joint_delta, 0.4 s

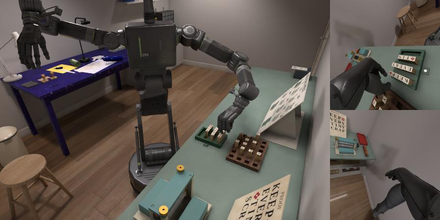R joints 10 107 15 101 103 -74 15, 394 -462 480, 0 0 -100, 100 0 0, 96, tips 15 -12 123, 21 106 124, 4 106 125, -13 107 122, -28 104 102. L joints 46 55 -53 79 100 -63 -74, 482 311 94, 12 3 -99, -18 98 1, 8, tips 15 -30 124, 16 -64 125, 6 -43 73, -10 -40 65, -21 -39 59. Torso joints 382. Base. Camera 1251 -73 722, -85 10 -52, 13 99 -3

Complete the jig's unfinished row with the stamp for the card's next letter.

L481522493511327676876501t500500500i500500500m500500500r500499501l500500500 B500500500
